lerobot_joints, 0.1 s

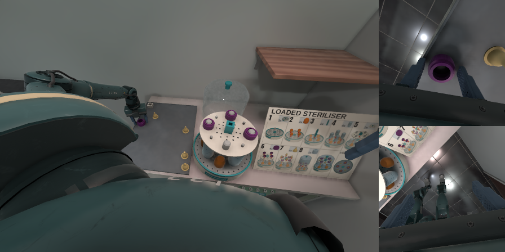R joints 106 52 -87 112 -75 101 -118, 404 -213 357, 0 0 -100, 0 -100 0, 110. L joints 52 80 -87 69 -83 56 36, 347 607 26, 0 0 -100, 76 -65 0, 61. Torso joints 491. Base. Head 36 49. Camera 92 46 597, 53 39 -75, 59 -80 0
{"right_j1.pos": 105.8, "right_j2.pos": 52.4, "right_j3.pos": -86.5, "right_j4.pos": 112.1, "right_j5.pos": -74.8, "right_j6.pos": 100.9, "right_j7.pos": -118.5, "right_grip.pos": 100, "left_j1.pos": 52.0, "left_j2.pos": 79.9, "left_j3.pos": -86.9, "left_j4.pos": 68.8, "left_j5.pos": -82.6, "left_j6.pos": 55.7, "left_j7.pos": 35.8, "left_grip.pos": 56, "t1.pos": 491.4, "forward.pos": 0.0, "left.pos": 0.0, "turn_left.pos": 0.0, "pan.pos": 36.4, "tilt.pos": 48.7}

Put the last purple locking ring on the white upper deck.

{"right_j1.pos": 105.7, "right_j2.pos": 52.4, "right_j3.pos": -86.6, "right_j4.pos": 112.1, "right_j5.pos": -74.8, "right_j6.pos": 100.9, "right_j7.pos": -118.5, "right_grip.pos": 100, "left_j1.pos": 52.0, "left_j2.pos": 80.0, "left_j3.pos": -86.9, "left_j4.pos": 68.9, "left_j5.pos": -82.6, "left_j6.pos": 55.7, "left_j7.pos": 35.9, "left_grip.pos": 56, "t1.pos": 491.4, "forward.pos": 0.0, "left.pos": 0.0, "turn_left.pos": 0.0, "pan.pos": 36.4, "tilt.pos": 48.7}
